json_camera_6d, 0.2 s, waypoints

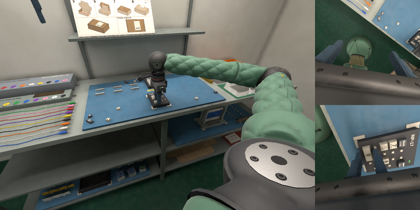R 2 -27 717, 0 80 60, -32 -57 76, 27. L -351 -205 315, 0 80 60, 77 -38 51, 110. Base. Camera 462, 0 -80 -60
{"right": {"position": [0.002, -0.027, 0.717], "rotation": [-0.948, 0.192, -0.254, -0.318, -0.569, 0.758], "gripper": 0.027}, "left": {"position": [-0.351, -0.205, 0.315], "rotation": [-0.636, -0.466, 0.615, 0.772, -0.381, 0.509], "gripper": 0.110}, "base": [0.000, 0.000, 0.000]}

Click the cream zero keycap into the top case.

{"right": {"position": [0.002, -0.028, 0.717], "rotation": [-0.948, 0.192, -0.254, -0.319, -0.570, 0.758], "gripper": 0.032}, "left": {"position": [-0.351, -0.205, 0.315], "rotation": [-0.636, -0.466, 0.615, 0.772, -0.382, 0.509], "gripper": 0.110}, "base": [0.000, 0.000, 0.000]}
